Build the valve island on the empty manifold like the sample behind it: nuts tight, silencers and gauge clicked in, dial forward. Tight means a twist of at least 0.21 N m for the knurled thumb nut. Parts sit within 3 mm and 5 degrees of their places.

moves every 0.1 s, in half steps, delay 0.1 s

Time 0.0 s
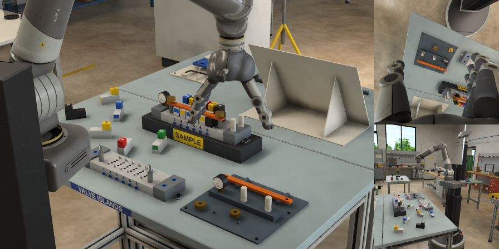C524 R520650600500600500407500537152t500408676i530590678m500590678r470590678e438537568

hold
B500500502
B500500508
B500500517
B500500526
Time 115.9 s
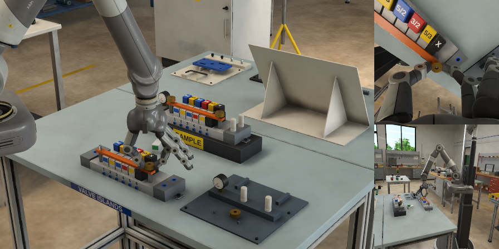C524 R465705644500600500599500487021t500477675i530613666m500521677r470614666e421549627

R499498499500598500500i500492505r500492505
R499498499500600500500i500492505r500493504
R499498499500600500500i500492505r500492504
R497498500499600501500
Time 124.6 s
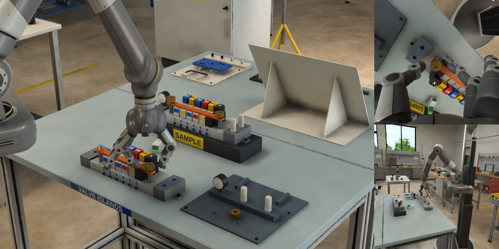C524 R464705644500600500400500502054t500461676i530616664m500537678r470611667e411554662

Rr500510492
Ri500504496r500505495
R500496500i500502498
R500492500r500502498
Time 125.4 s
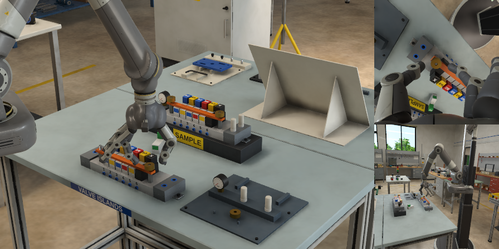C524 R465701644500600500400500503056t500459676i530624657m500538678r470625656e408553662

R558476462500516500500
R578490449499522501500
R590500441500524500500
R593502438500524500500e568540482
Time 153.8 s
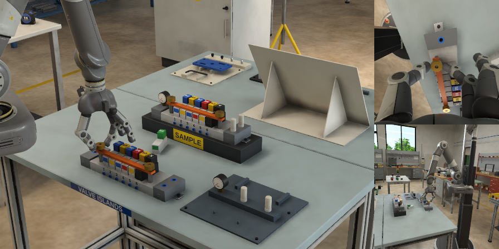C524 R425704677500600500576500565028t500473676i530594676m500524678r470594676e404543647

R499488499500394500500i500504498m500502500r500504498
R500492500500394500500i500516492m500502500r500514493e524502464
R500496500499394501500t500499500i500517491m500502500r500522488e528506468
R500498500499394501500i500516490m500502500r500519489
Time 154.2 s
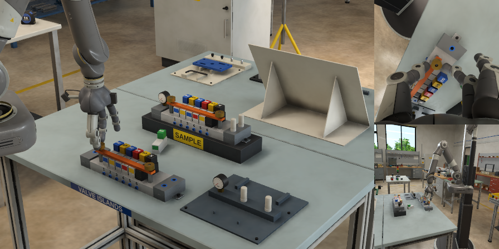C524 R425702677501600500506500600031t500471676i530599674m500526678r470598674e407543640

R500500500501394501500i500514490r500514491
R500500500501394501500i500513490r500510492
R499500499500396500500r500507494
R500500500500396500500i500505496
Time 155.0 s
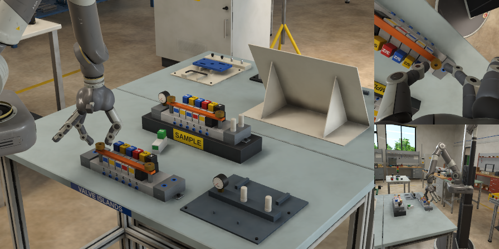C524 R425702677500600500400500500034t500471676i530624658m500527678r470623658e418547629

R500510500500396500500
R500512500500396500500i500503497
R500510500500402500500
R500506500500438500500
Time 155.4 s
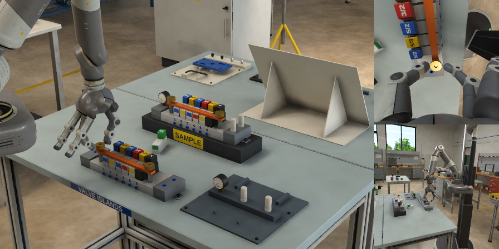C524 R425704677500600500431500427034t500471676i530623659m500527678r470625657e424551625

hold
hold
hold
R500500500500504500500t500504500i500502498m500495500
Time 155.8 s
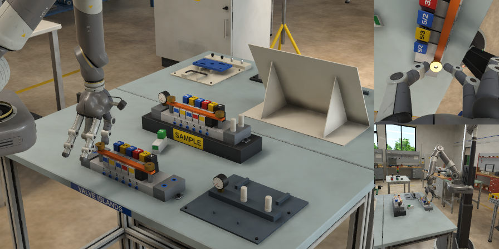C524 R425704677500600500454500411034t500471676i530622659m500527678r470625657e426552624

R500500500500510500500
R500500500500518500500t500504500
R500500500500530500500t500499500i500503497m500499500
R500500500500560500500t500505498i500502498m500492497r500498502
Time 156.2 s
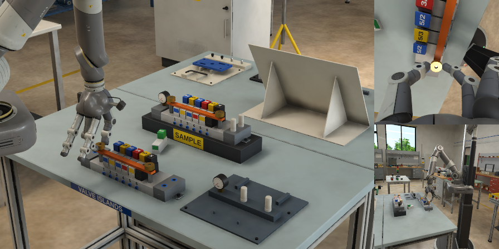C524 R425705677500600500447500415027t500473676i530621660m500523678r470625657e426552624

R500500500500588500500t500514495i500499501m500479492r500494505
R500500500500600500500t500523491i500496503m500467484r500493506
R500500500500602500500t500524491i500493505m500467484r500493506
R500498500500602500500i500492506m500466484r500492506
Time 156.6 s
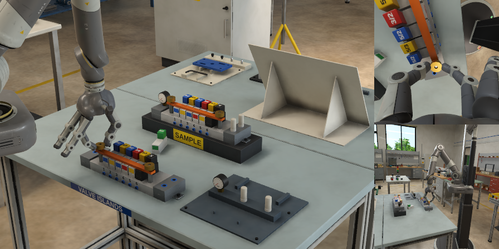C524 R425705677500600500409500459023t500475675i530619662m500521677r470620661e422550628

R500498500500602500500t500523491i500492506r500492506
R500500500500602500500i500492505r500492506
R499498499500602500500i500493505r500492505e482492519
R499498499500602500500
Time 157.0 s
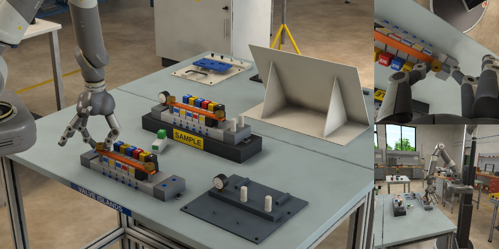C524 R425705677500600500403500526022t500476675i530611668m500521677r470613667e417547633

R500500500500602500500i500495503r500497502
R500500500500600500500i500501500r500495503
R499498499500600500500
R499500499499602501500i500499500r500497502
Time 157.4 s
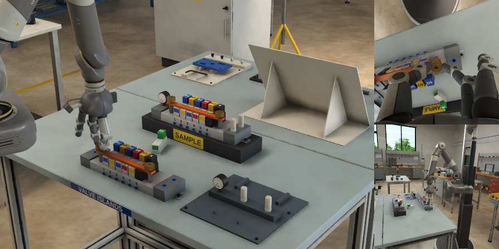C524 R425705677500600500450500587022t500476675i530604673m500521677r470607671e413546638

R499500499499602501500r500498501
R499498499499602499500
R499500499499602499500i500496502r500500499
R499500499500602500500i500496502r500499500
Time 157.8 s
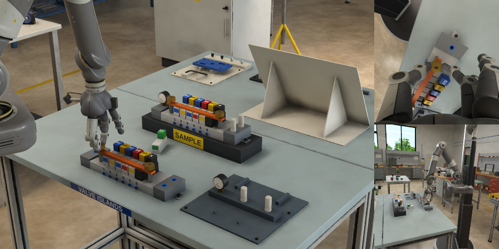C524 R425705677500600500525500597022t500476675i530603673m500521677r470602674e408544644

R499498499500594500500i500496502r500498501
R500500500500558500500i500496502r500495502
R500500500500520500500
hold
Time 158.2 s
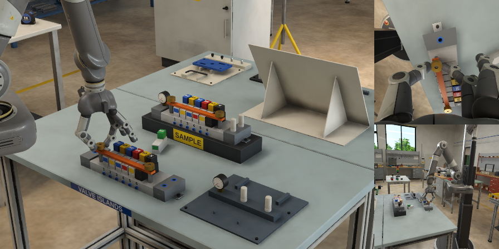C524 R425705677500600500584500554022t500476675i530599675m500521677r470599675e404544648

Ri500498500r500498501
Rt500517494i500499500m500474489
R500496500t500506498m500491497r500499500
R499494499499492501500t500499500i500502500m500501500r500501500
R497492500499454501500t500498500m500502500
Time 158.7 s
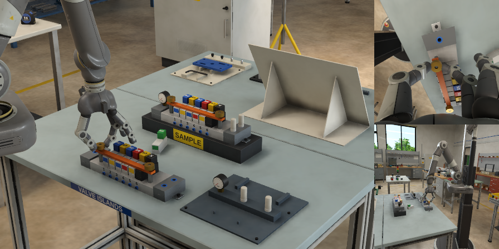C524 R425705677500600500585500553023t500475675i530596676m500521677r470595676e404544648

R499488501500414500500t500497500m500502500
R500488500500396500500t500497500
R499490499500394500500t500498500
R500494500500394500500i500504497m500502500r500505497
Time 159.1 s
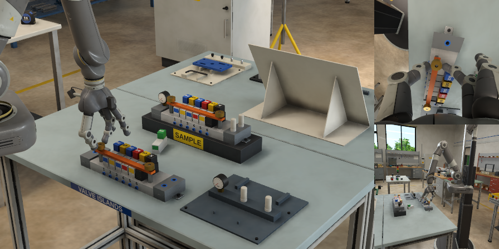C524 R425703677500600500545500589028t500473675i530598676m500524678r470597676e406543643

R500496500499394501500t500499500i500513492r500515491
R500498500499394501500i500516490m500502500r500517490
R500500500501394501500t500499500i500516489m500502500r500518488
R499500499501394501500i500515489r500514489
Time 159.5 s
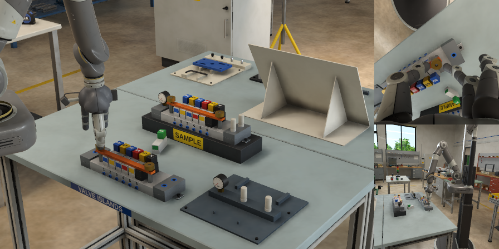C524 R425702677500600499466501594031t500471675i530608669m500526678r470609669e410543637

R500500497500396500500i500511491r500510492
R500500500500396500500i500507494r500507495
R500500500500394500500t500499500i500503497
R500502500500394500500i500502498r500501499e529516470
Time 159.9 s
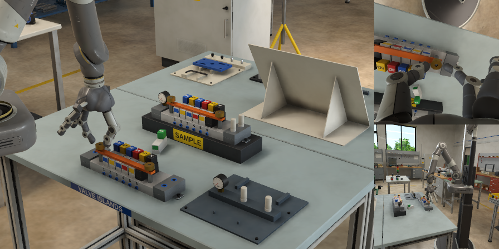C524 R425702677500600500408500540033t500471676i530622659m500527678r470624658e415545632

R500502497500394500500
R501506499500394500500r500502498
R500510500500394500500
R499512501500394500500
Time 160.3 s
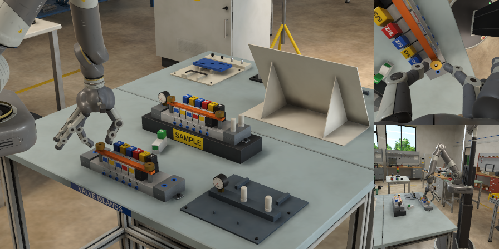C524 R425702677500600500408500460034t500470676i530624657m500527678r470622659e421549625

R500510500500402500500
R501506499500440500500
hold
hold
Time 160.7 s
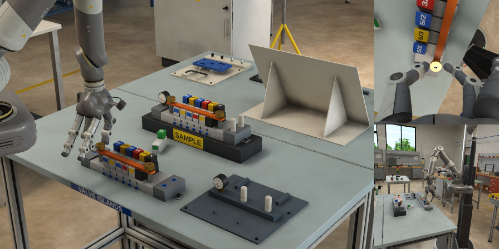C524 R425704677500600500453500412034t500470676i530624657m500527678r470623659e426553623

hold
R500500500500504500500t500504500m500496500r500502498
R500502500500510500500
R500500500500518500500t500504500m500496500
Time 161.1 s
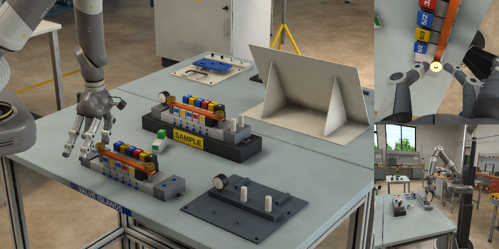C524 R425704677500600500453500412033t500471676i530624657m500527678r470623659e426552623

R500500500500530500500t500499500m500496500r500502498
R499500499500558500500t500504499i500499501m500494498r500502498
R497500500500586500500t500513496i500497503m500480493r500499501
R499500501500600500500t500522491i500494505m500469485r500495504
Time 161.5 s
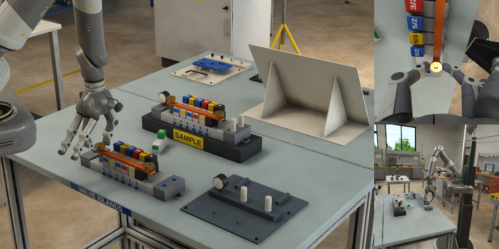C524 R425705677500600500431500428026t500473676i530624657m500522678r470622660e425551625

R500500500500602500500t500524490i500492506m500468484r500492506
R500498500500602500500t500524490i500492506m500467484r500491507
R500498500500602500500i500492506r500492506
R500498500500602500500i500492505r500492505
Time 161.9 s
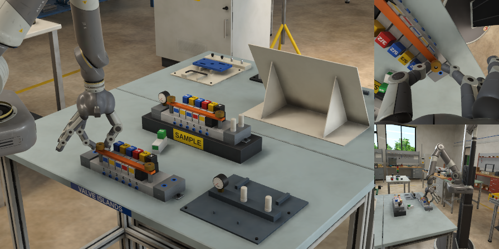C524 R425705677500600500400500496021t500475675i530617663m500520677r470614665e420549630

R500498500500602500500i500492505
R500498500500602500500i500492505r500496503
R500498500500602500500i500493504r500494504
R501498499499602499500i500493504r500494503
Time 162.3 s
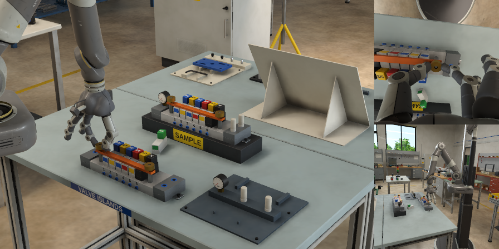C524 R425705677500600500427500568021t500475675i530607669m500520677r470607671e415547635

R501498499499602499500i500493504r500500499
R500498500500602500500t500523491r500500499
R501498499500602500500i500494503r500497501
R500498497500602500500i500495503r500493503
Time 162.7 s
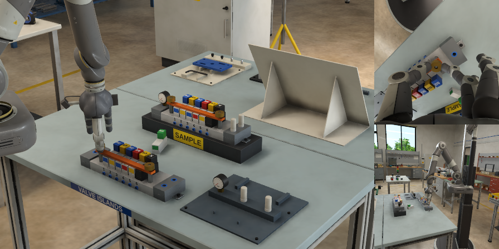C524 R425705677500600500496500600021t500476675i530599674m500520677r470603672e410545641

R499498499500602500500r500493503
R500498497499600501500
R500498497499594501500
R499498499499558499500
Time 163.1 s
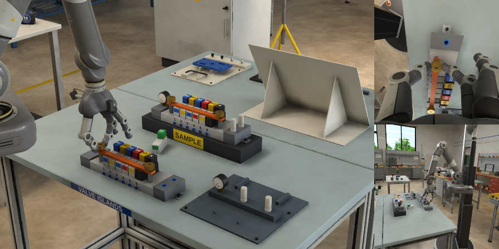C524 R425705677500600500568500574021t500476675i530595676m500520677r470596675e406544646

R499498499499518499500
R499498499500502500500
hold
hold
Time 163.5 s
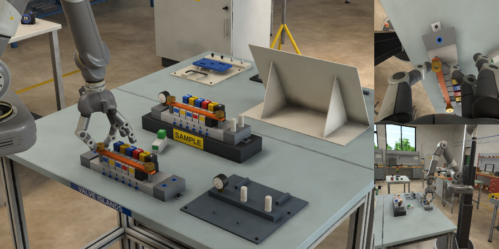C524 R425705677500600500585500553021t500476675i530595677m500520677r470596675e404544648

R499496499t500517494m500474489
R499494499499492501500t500506498m500491497e506498489
R499492499499454501500t500499500m500501500
R499488499500414500500t500498500m500502500
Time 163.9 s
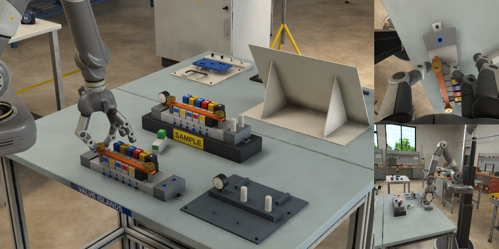C524 R425705677500600500584500555022t500476675i530595677m500521677r470596675e404544647

R500486500501396501500t500497500m500502500
R500488500501394501500t500497500m500501499
R500492500500394500500t500498500
R500496500500394500500t500498500i500515492m500503500r500514493
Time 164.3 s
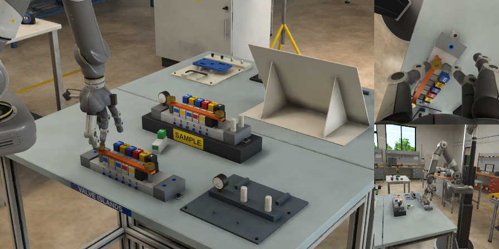C524 R425702677500600500516500599028t500473675i530595677m500524677r470596675e407543640

R497500500499394501500i500519489r500517491
R500500500500394500500i500519489r500517490
R500500500500394500500t500499500i500516489r500516489
R499500499500394500500i500512491r500513490
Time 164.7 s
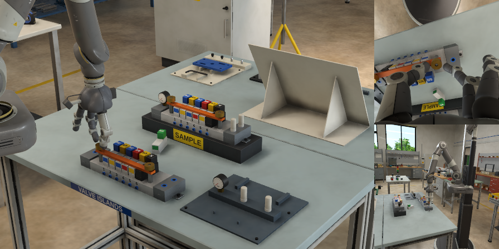C524 R425702677500600500447500585032t500471675i530612667m500526677r470611668e412544635

R500500500500394500500m500501500
R500500500501394501500i500504496
R501502499500394500500i500503497r500504497
R501502499500396500500i500503497
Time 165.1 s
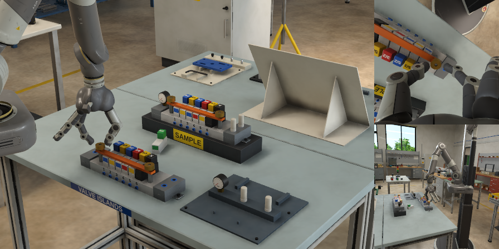C524 R425702677500600500400500510033t500471676i530622660m500527678r470621660e417546629

R499506499500396500500i500505496r500503497
R500510500500394500500
R500512500500394500500i500503497
R501510501500402500500
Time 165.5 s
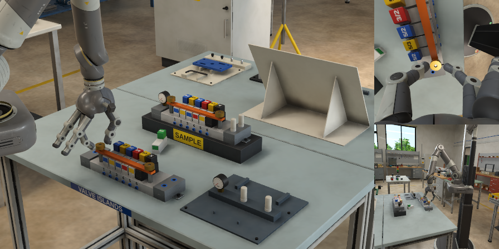C524 R425703677500600500424500435033t500471676i530625657m500527678r470625657e423550625

R500506500500440500500
R500502500500480500500
hold
hold
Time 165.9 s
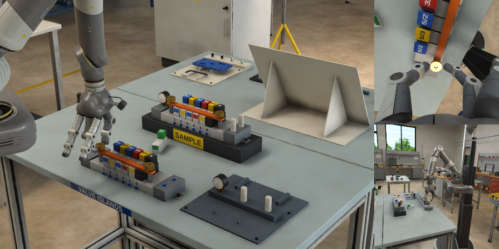C524 R425704677500600500454500411033t500471676i530625657m500527678r470625657e427553623

R500500500500504500500t500503500m500497500
R500500500500510500500t500504500m500496500
R500500500500518500500
R500500500500530500500t500499500m500496500e500500500
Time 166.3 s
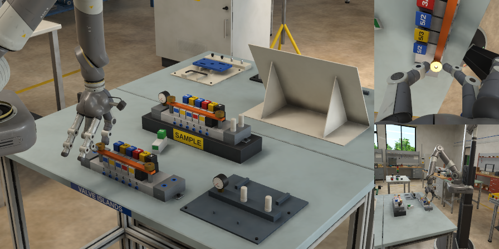C524 R425705677500600500449500414029t500472676i530625657m500525678r470625657e426552623

R499500499500558500500m500496500
R499500499500588500500t500505499i500499501m500494499r500499501
R499500501500600500500t500515496i500494506m500481493r500494505
R500500503500602500500t500523491i500493506m500470485r500493506
